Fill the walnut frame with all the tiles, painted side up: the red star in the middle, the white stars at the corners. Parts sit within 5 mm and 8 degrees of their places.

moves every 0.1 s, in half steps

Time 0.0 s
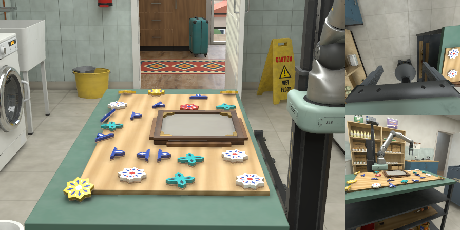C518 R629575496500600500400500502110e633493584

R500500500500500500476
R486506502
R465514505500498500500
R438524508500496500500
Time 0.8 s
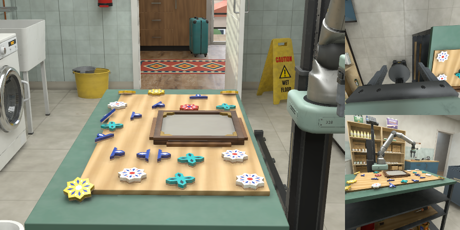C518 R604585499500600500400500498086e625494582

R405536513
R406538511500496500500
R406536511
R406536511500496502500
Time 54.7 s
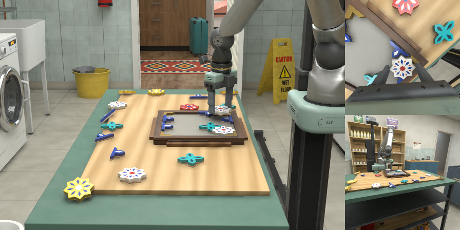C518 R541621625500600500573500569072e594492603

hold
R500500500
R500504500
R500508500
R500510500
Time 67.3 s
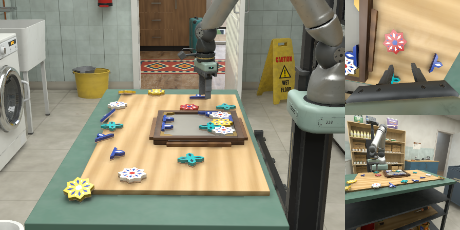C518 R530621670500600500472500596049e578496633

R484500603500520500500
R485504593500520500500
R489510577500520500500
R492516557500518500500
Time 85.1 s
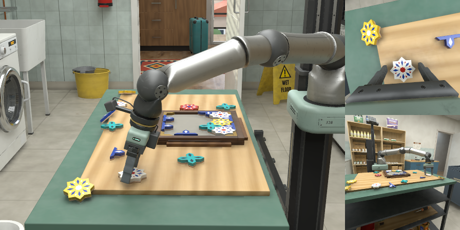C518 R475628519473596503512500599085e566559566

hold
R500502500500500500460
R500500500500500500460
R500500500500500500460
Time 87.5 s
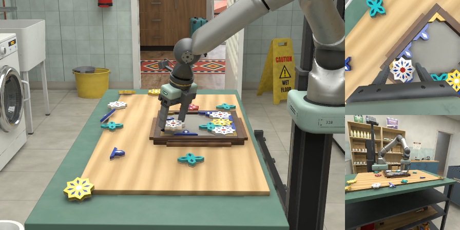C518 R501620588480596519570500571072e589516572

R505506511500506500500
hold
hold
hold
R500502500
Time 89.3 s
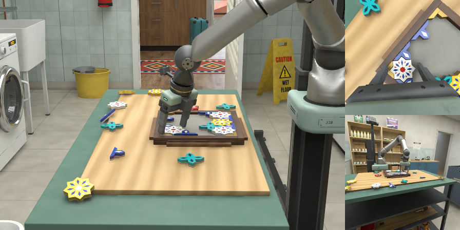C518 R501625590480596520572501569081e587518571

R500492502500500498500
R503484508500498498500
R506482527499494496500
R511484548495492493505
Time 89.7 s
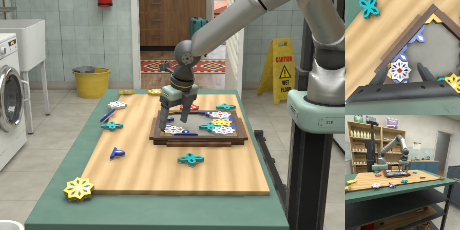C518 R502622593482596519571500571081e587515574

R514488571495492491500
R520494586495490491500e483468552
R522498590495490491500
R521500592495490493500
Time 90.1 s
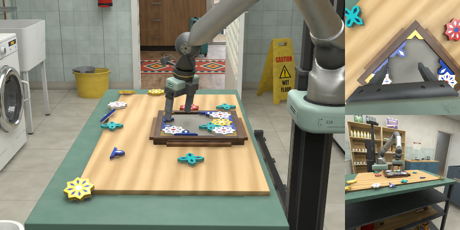C518 R506620613487598513564498576086e583508586

R521500592495490493500
R521500592493490491500
R519500592495490491500
R522500590495490493500
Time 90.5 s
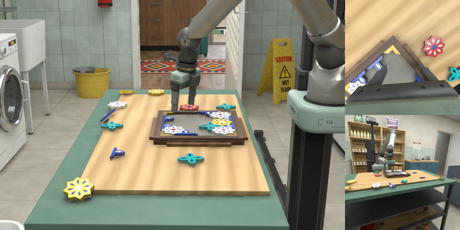C518 R511620633492599508558498581086e578503600

R522498590495490493500
R520500590493490493500
R519506581493490493500
R516510571495490493500
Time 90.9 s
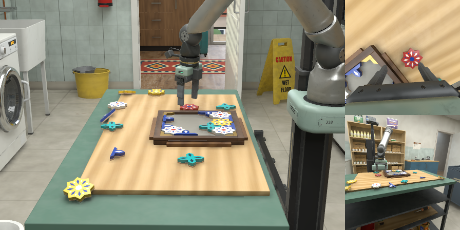C518 R514621651496600503552499585086e574501615

R511516548495492493500
R508520531497494495500
R504518517498496498500
R501512506
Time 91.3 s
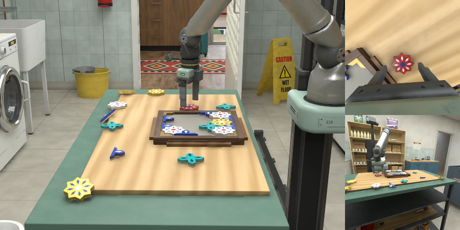C518 R516625659500600500547500588086e570503621

hold
hold
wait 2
R500506500
R498512500500500498500
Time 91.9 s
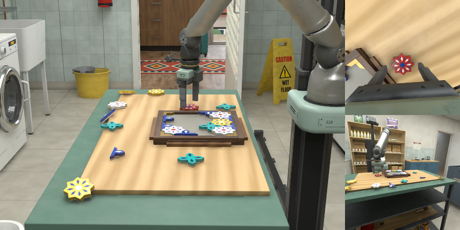C518 R516626659500600500548500588086e569504621

R498518500
R500520500
R502516500
hold
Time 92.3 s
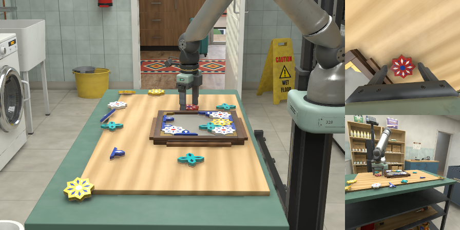C518 R516629659501600500547499588086e567506621

R500502500
R500500500500500500460
R500500500500500500460
R500500500500500500460
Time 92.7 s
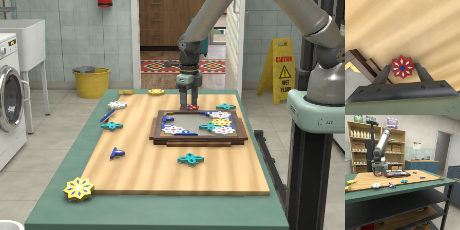C518 R516630659501600500547499588072e567506621

R500500500500500500490
R500496500500500500490
R500480498500500500490
R501464492500502500500
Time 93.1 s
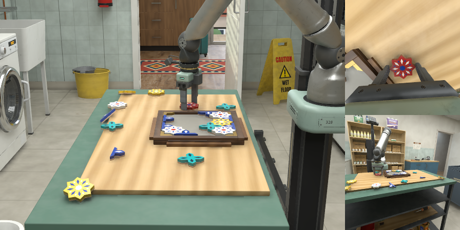C518 R516627658500600500548499588072e568505621

R502460472500506500500
R505464448500512500500
R507474424500514500500
R509486408500514500500
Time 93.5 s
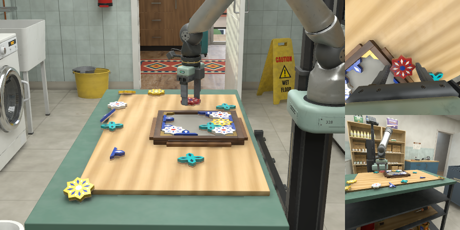C518 R517620648500600500554500584072e575500614

R510496400500514500500
R508498400500514500500
R510500402500514500500
R509500404500514500500
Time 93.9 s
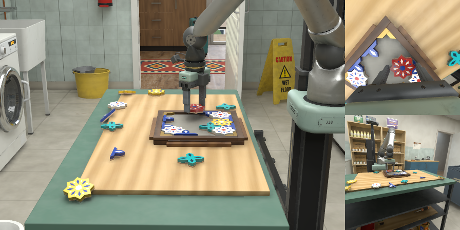C518 R520620626500600501563499578072e582499603

R508500412498512500500
R507504424498512500500
R504506446500512500500
R503506466500510500500
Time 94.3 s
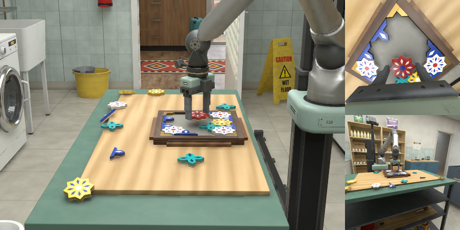C518 R521621608500600501571499570072e586500595

R502506484
R501504494500502502500
hold
hold
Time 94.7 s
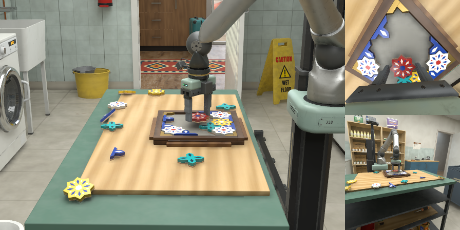C518 R521622607500600500572500569072e586501593

hold
R500502500
R500506500500502498500
R500510500
R500510500
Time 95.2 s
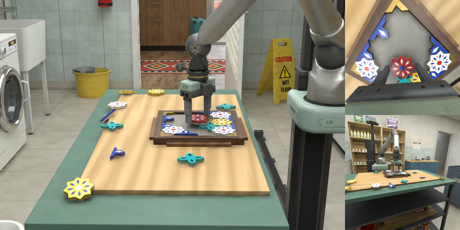C518 R521623607500600500573499568072e585502593

R502510500e497508494
R502510500e495508493
R500510500
R500510500
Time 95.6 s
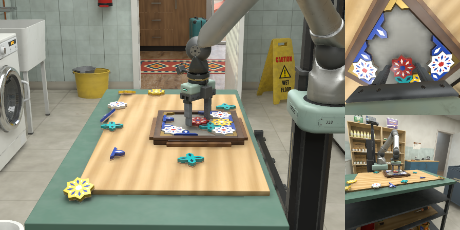C518 R522625607500600500573499568072e584503592

R500510500
hold
R500502500500500500510
R500502500500500500509
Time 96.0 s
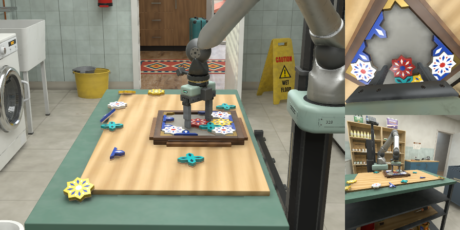C518 R522627607501600500573499568082e584504592

hold
hold
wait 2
R498478502
R495458507
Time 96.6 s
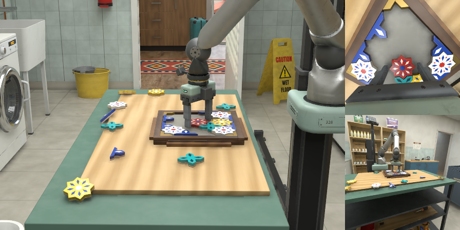C518 R521625607500600500573499568081e584503592

R486456528499500504500
R471464550501502506505
R457474573501504504500
R447486588501504506500
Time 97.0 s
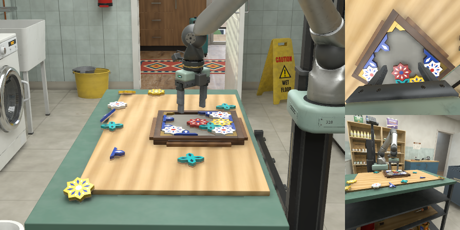C518 R515616617497600501574502567086e584500597

R444494595501504506500
R445498593501504506500
R445500593501504506500
R446502595501502506500
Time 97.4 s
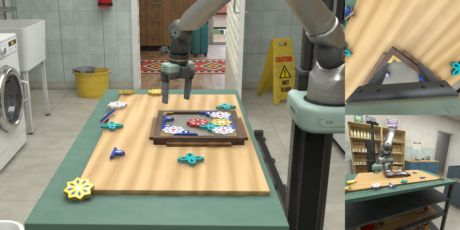C518 R504616636493600501576504565086e573504606

R444500595501502506500
R445500593501504508500
R445500593501504508500
R444500595501504506500
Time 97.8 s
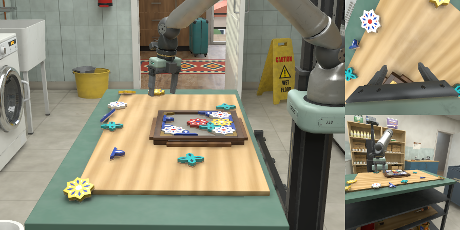C518 R490616659488599502577508563086e563510617

R444500595501504506500
R447500593501504506500
R445500593501504508500
R445500593501502508500
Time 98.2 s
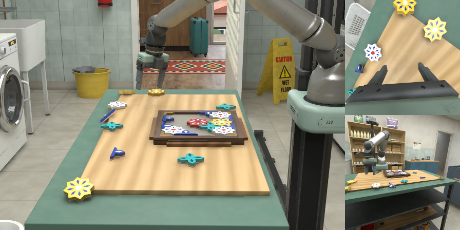C518 R479616678484599503578510561086e554520630

R444500595501502508500
R444500595501504506500
R445500593501504506500
R445500591501504508500
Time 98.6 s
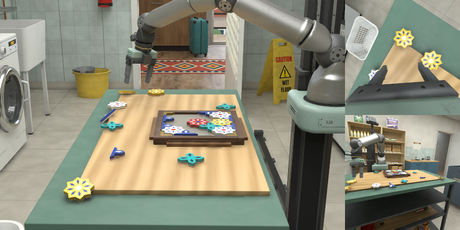C518 R465616701479598504579514559086e547533647

R450508584501504508500
R457518573501502508500
R469526550501502508500
R481532532
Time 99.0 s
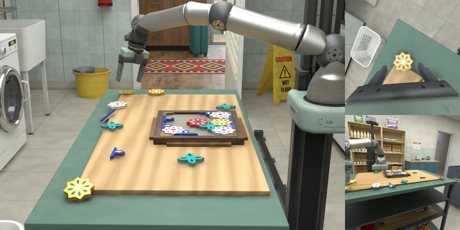C518 R457619716475597505580518558086e545550663

R488526516501502504500
R495518507
R500508502
hold
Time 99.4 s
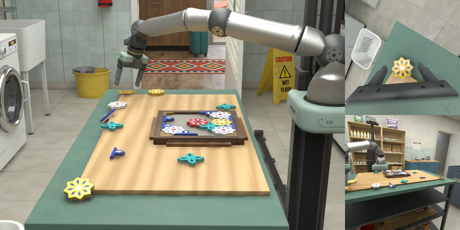C518 R455624719473596506580519557086e545554666

hold
hold
R499508496
R497518492502500502500
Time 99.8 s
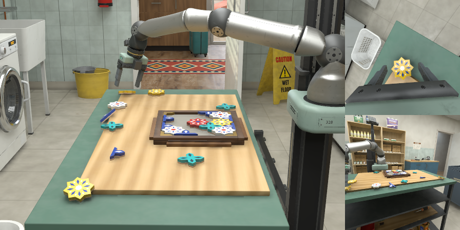C518 R454625719472596506580520557086e544554665

R497516494
R499510496
R501514496
R501518492
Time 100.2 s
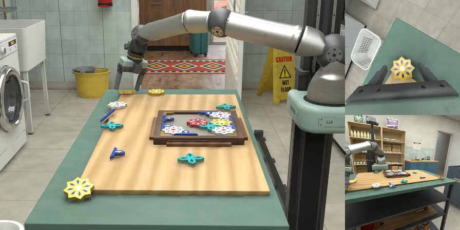C518 R454628718472596507580520557086e544554664

R501512494
R500506498
hold
hold
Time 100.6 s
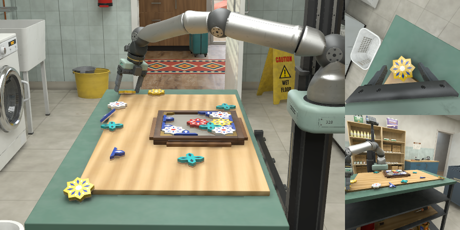C518 R454630717472596506580520557086e544554663

R500500502500500500460
R500500502500500500460
R500500500500500500460
R500500500500500500490
R500500500500500500490
R500500500500500500490
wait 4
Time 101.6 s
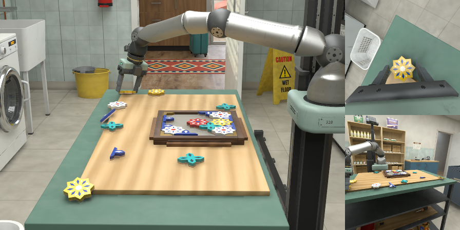C518 R454630717472596507580520557072e544555663

R500474498
R503448492
R510440473504500501500e502442456
R519450450506498501500e504424428
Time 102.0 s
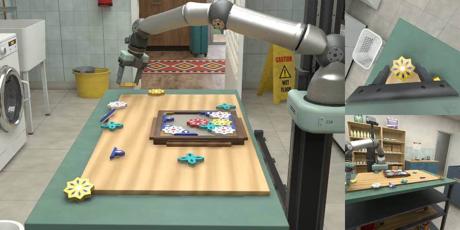C518 R456620713471595508579519558072e544547659

R528466427508498501500
R538482416508498499500
R541492409506498499500
R541498407506498499500
